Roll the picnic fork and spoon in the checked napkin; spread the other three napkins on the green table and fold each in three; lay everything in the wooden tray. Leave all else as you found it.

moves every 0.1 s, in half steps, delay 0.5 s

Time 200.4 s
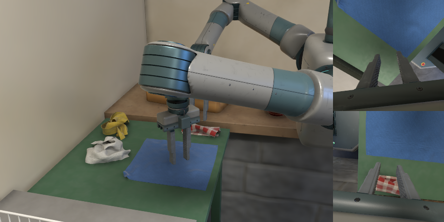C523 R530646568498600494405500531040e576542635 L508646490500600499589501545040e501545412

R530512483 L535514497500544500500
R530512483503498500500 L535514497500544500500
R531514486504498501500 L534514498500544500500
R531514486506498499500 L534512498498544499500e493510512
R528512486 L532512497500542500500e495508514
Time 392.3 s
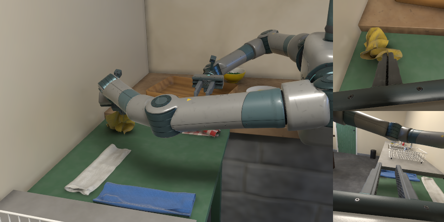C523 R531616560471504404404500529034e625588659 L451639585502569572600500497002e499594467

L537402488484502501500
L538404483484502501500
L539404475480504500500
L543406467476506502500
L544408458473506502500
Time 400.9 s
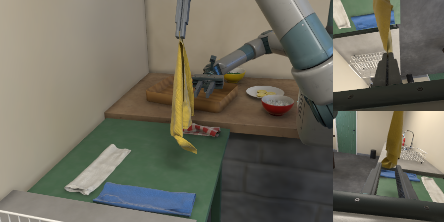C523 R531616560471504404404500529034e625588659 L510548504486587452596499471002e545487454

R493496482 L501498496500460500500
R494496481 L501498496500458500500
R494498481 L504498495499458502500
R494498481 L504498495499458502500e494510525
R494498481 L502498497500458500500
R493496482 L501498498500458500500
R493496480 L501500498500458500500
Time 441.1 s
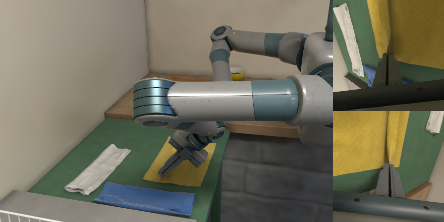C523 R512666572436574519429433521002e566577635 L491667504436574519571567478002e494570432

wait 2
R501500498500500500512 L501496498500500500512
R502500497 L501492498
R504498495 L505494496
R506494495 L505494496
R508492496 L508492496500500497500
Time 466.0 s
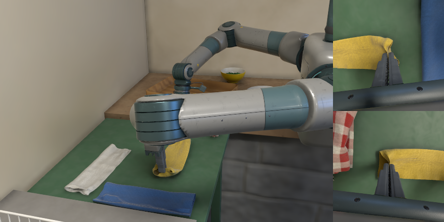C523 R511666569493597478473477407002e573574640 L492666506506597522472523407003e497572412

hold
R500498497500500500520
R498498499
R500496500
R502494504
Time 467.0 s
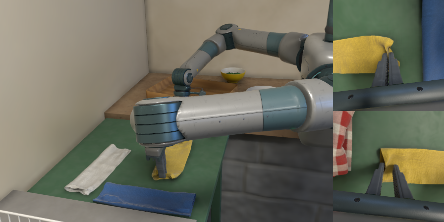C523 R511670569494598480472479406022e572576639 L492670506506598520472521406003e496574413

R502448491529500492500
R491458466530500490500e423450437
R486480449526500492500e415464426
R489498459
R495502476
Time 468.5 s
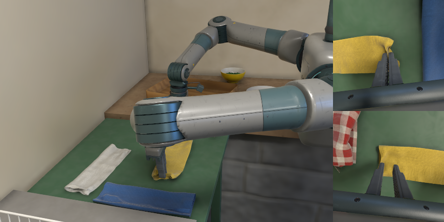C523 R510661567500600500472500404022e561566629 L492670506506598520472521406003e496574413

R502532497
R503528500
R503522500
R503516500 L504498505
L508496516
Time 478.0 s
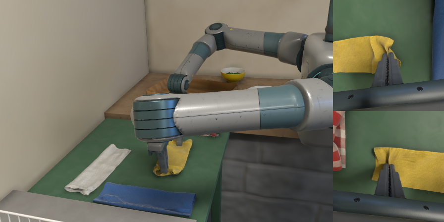C523 R509672564500600500472500404002e558572627 L494669511506598520472521406003e495573418

R504484518497500500500 L497502478
R500474520496500502500 L496500479
R493460520493500502500 L498500486
R486454515493500502500
R488464509
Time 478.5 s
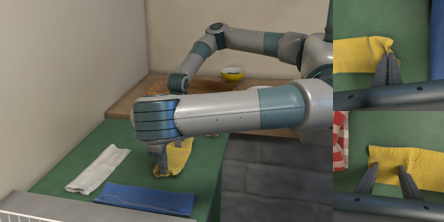C523 R510672566500600500472500404049e559572628 L493669510506598520472521406003e495574417

R493480502
hold
hold
hold
hold
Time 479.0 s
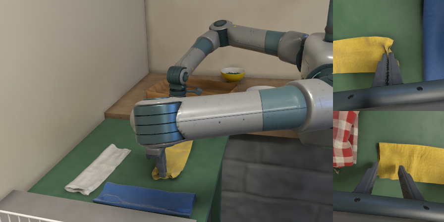C523 R508665570499600496472496404049e563570632 L492670507506598520472521406003e496574413

hold
R506514509
R508530516
R508542516
R506542509
R503528502
hold
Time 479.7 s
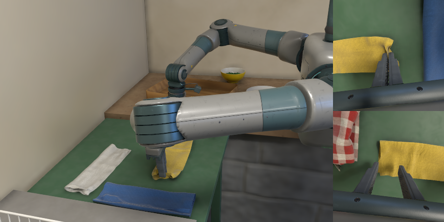C523 R508664570499600496472496404049e564569632 L492670507506598520472521406003e496574413

R502502497
hold
hold
hold
R503500500
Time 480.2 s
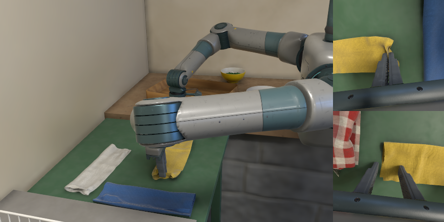C523 R509671573499600496472496404049e564574633 L492670507506598520472521406003e496574413

R503502500
hold
R501502498
R501502498
hold
R501504498
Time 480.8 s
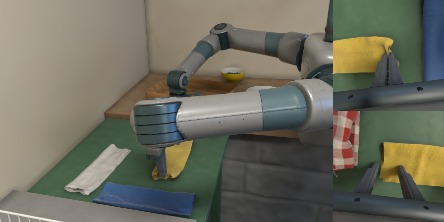C523 R509672573499600496472496404049e564574633 L492670507506598520472521406003e496574413

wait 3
R501502498497500500460
R499502494497500500460
R498502489497500500460
R500502490500500500493
R500502490500500500495
R500502490500500500495
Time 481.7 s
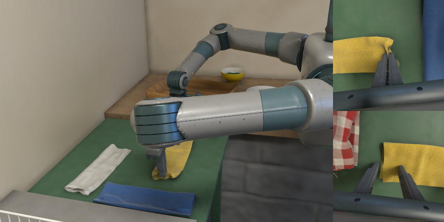C523 R509672573499600496472496404043e564574633 L492670506506598520472521406003e496574413

R498504489500500500495
R500502487 L501498498
R500502487
R500502487
R500502490
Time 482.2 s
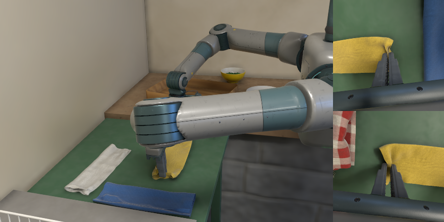C523 R508672571499600495472495404010e563575632 L492670507506598520472521406003e496574413

hold
hold
R501504498
hold
R501502498
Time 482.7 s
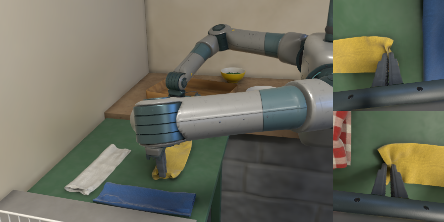C523 R507672568499600495472495404010e562575631 L492670506506598520472521406003e496574413

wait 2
R501494498493500502500 L501494498497500500500
R503486500488500503500 L501490498
R503478500482500507500 L503486500496500502500
R503472502481500506500 L503484500496500502500e498484513
R503466500482500507500 L503476500
R503460500486500505500 L501468498503500500500
R501456498489500504500 L501464498507500498500
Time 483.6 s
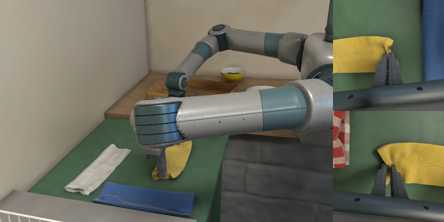C523 R507672568499600494472494404010e562575631 L492669506506598519472520406003e496574413

R501452498492500504500 L502462497510500497500
R501450498493500502500 L501458496
R501448498494500501500 L502452497507500498500
R503448500494500501500 L501448498507500498500
R503450500494500501500 L501450498
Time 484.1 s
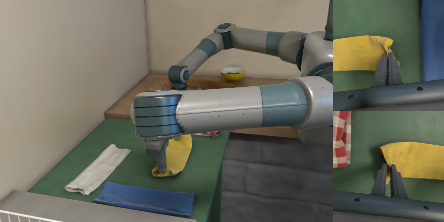C523 R507665568494598481472480406010e570574638 L492664506505598519472520406003e496570413

R503464500 L501462498504500498500
hold
hold
R501498498
hold
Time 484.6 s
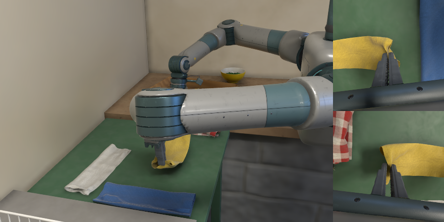C523 R507654568493597477472476407010e574570640 L492655506507597524472525407003e498567408

hold
hold
R498468486 L501470486
R493440472 L496440472
R490418457 L490418457
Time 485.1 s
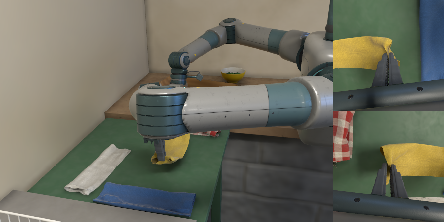C523 R507652568493597476473475407010e574570641 L492652506507597525472526408003e498566407

R487414448 L487414448
R484420435 L483422437
R478426426 L480428427
R477434415 L477434418
R475436411e443462437 L476436409
R474438405e443462432 L475438406e542484431
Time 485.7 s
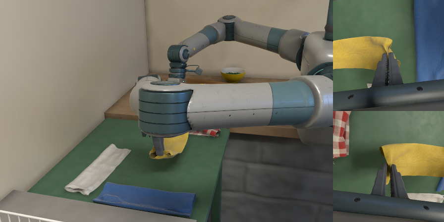C523 R506643564493597476473475407010e572566639 L491643501507597525472526408003e500562403

R476442409e448464433 L476442409
R484458435e462476451 L483458437
L493476467
L500492493
R502498504
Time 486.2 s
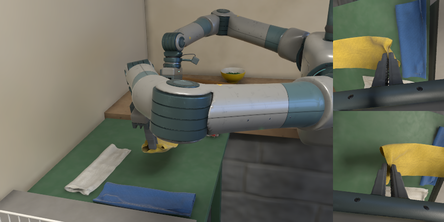C523 R500627545493597476473475407010e560556627 L485628483507596525472526408003e509557386

hold
hold
hold
hold
L504498501
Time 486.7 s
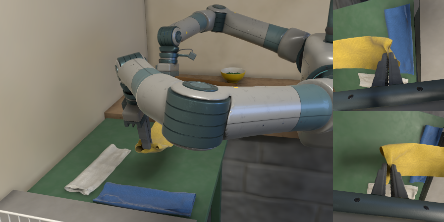C523 R498622537493597476473475407010e556552620 L483622475507597525472526408003e513555380

hold
hold
hold
hold
B500500498
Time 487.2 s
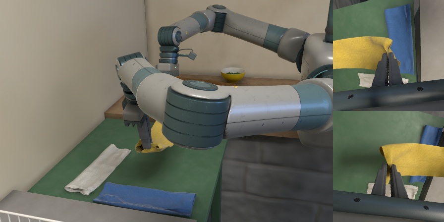C523 R498622537493597476473475407010e556552620 L483622475507597525472526408003e513555380

B501500494
B503501487
B504502479
B506502472
B507502465
L503496502 B508503459
B509504452
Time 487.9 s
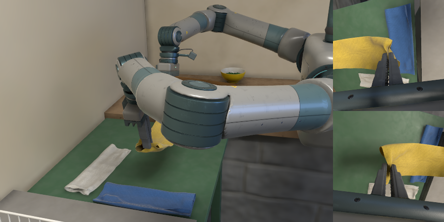C523 R499622539493597476472475407010e557552622 L483622476508597525471526408003e510555382

B511504446
R503498500 B512504440
B512504436
B513505431
B515505426
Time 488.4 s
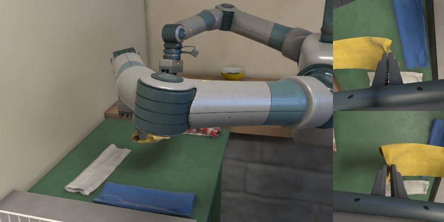C523 R502622555490597477461475412010e572552631 L479623495511597524460526412003e493555400

B516505422
B516505419
B516505417
B517505415
B517505413
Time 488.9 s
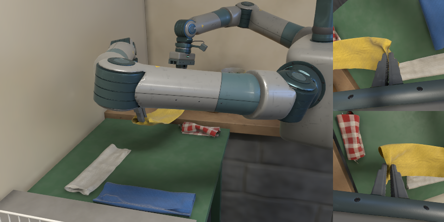C523 R511622580485597479443475421010e593552640 L477622526515597521443526422003e473555427

B517506412
B517506412
B517506413
B517505414
B517505415
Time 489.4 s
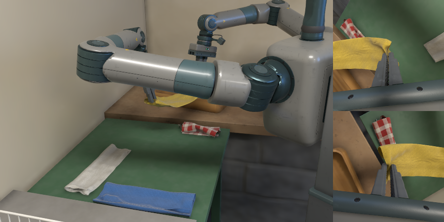C523 R534622613480597485423475441010e630552646 L486622572521597516423526442003e453555478

B517505417
B516505421
B515505424
B514505428
B513505432
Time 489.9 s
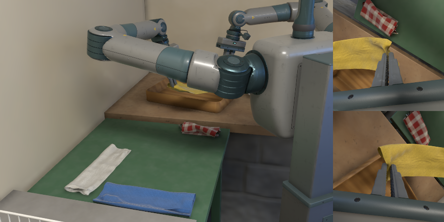C523 R572622640476597492407475472010e677552637 L512622618525597508408526472003e450555547

B512504438
B511504443
B510503448
B509503454
B508503461
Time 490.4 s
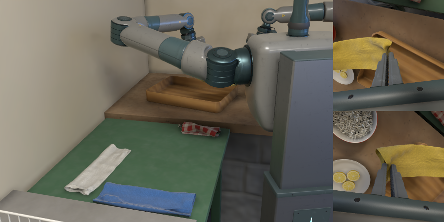C523 R608622652475597499403475498010e707552621 L545622648526597500403526499003e465555595

B506503468
B505502475
B503501482
B502501489
hold
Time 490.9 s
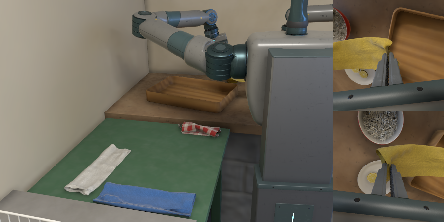C523 R632622654475597504405475516010e722552608 L569622661526597496405526516003e478555620

hold
hold
hold
hold
hold
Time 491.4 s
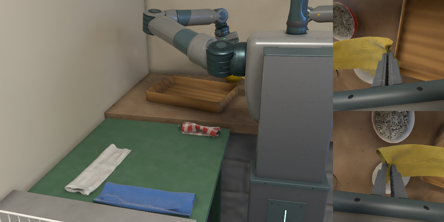C523 R644622654475597506406475524010e729552600 L581622666525597494406526524003e487555632

hold
hold
hold
hold
R471504516501504498500 L474504521504500505500
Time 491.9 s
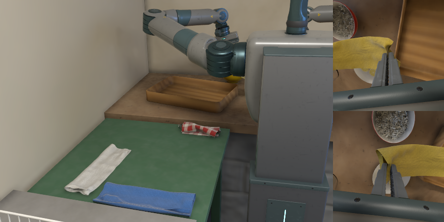C523 R644622654476597506406475524010e729552600 L581622666525597494406526524003e487555633

R440510533504506498500 L445510546507502508500
R415514546505508496500 L422514567509502512500
R406516552506510495500 L413518575512502511500
R407516553508510496500e405498553 L415516573512500514500e488504493
R409516551508510496500 L416516572512500514500e492502494
R411514551507510498500 L417514570512500514500
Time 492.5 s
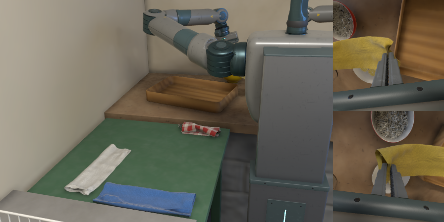C523 R642623655476597507406475525010e728552600 L579623667524597494406525524003e487555633

R413514549507510498500 L419514571512502514500
R411514551507510498500 L419514571512502514500
R410516553508510496500 L417516573512502514500
R410514553508510496500 L416516572512500514500
R410514550508510496500 L417514570512500514500e505506506
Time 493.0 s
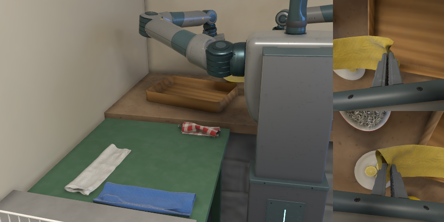C523 R622626666480597512407477530010e710552612 L561627683516599501405515527003e483557630

R410514550508508496500 L417512570512502514500e507506508
R410514550508508496500 L419512571514502515500e510506510
R411516551507510498500 L419514571514502515500e512508511
R411516551507510498500 L419514571512502514500
R411514551508510496500 L417512573512502514500
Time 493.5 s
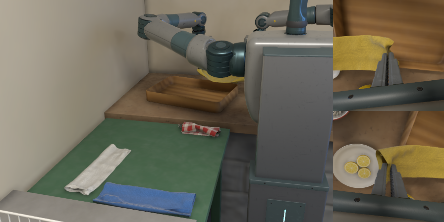C523 R601630679484597517409479536010e684554621 L542631700506599509404503528003e482560630

R415512549508508496500 L421512568512500514500
R440508533507506498500 L444508548510500510500
hold
R495498504
hold
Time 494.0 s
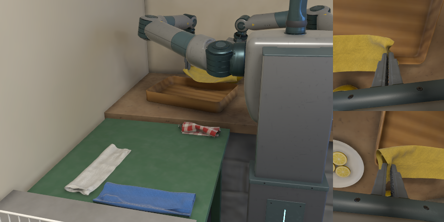C523 R584634689488597521411480541010e663558623 L526634714497599516405493530003e483561630

hold
hold
hold
hold
hold
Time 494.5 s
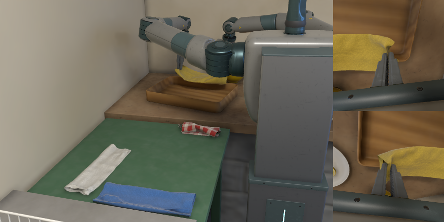C523 R574635694490596525412479543010e647562623 L517635722492597521405486529003e484562632

hold
R506496495 L505494496
R506496495
hold
hold
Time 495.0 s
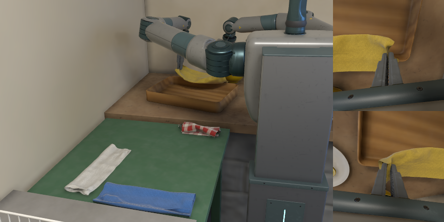C523 R574636695490596525412480543010e647562623 L517636722492597521405486529003e484562632

L502496497
hold
hold
R494508481499500502500 L495508484497500500500
R485518466498502503500 L486518469496500499500
